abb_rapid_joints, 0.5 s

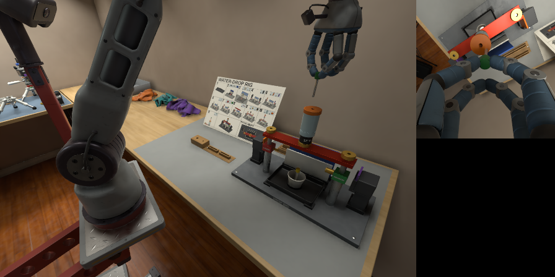R joints 20 27 65 0 88 -93, 871 -209 1170, 1 1 -100, 30 95 1, 9, tips 18 -13 146, 18 12 146, -18 4 146, -18 -6 146. Torso joints 353. Base. Camera 355 -488 1291, 42 75 -52, 85 -52 -6
MoveAbsJ [20.3,27.1,64.6,0.4,88.0,-92.9], vmax, fine, tool0;
g_MoveTo 9.3;
Set_thumb [18.2,-13.1,145.9];
Set_index [18.4,12.2,146.0];
Set_middle [-18.4,4.1,145.9];
Set_ring [-18.4,-5.5,145.5];
Set_torso [353.0];
Set_base [0.0,0.0,0.0];

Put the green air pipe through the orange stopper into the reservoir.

MoveAbsJ [21.0,28.1,66.6,0.2,84.9,-93.6], vmax, fine, tool0;
g_MoveTo 0.0;
Set_thumb [18.2,7.4,134.5];
Set_index [18.4,-19.8,128.0];
Set_middle [-18.4,-26.1,125.6];
Set_ring [-18.4,22.5,126.5];
Set_base [-0.2,0.1,0.0];
